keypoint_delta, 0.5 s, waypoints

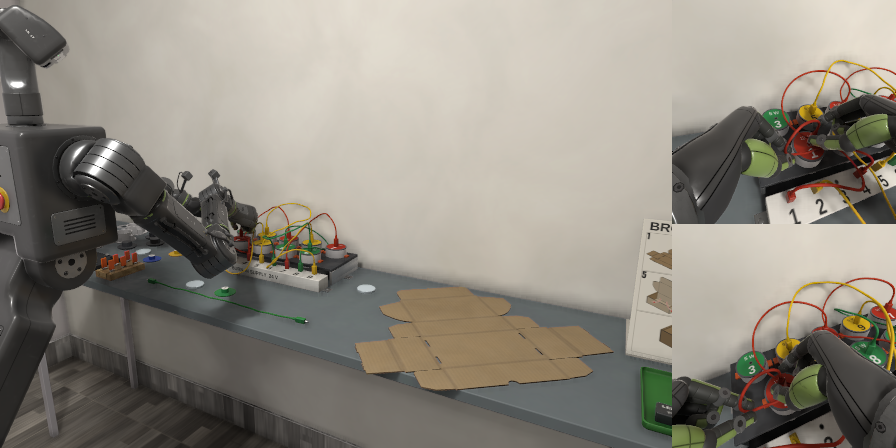R -305 420 1535, -27 73 63, 92 1 38, 9, tips 15 29 125, 15 64 126, 6 44 75, -10 40 66, -21 39 60. L -368 430 1550, 59 74 -33, -50 1 -87, 0, tips 15 -38 125, 16 -53 126, 6 -45 62, -11 -43 56, -22 -42 51. Base. Camera 1339, 0 26 97, 100 0 0

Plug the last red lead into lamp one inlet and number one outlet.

R501500498509501503493501497t500510500i501489500m500500500r500500499l501500499 L500501500501500500501500500t502481493i504518493m500500501r500500500l501501501 B500500500
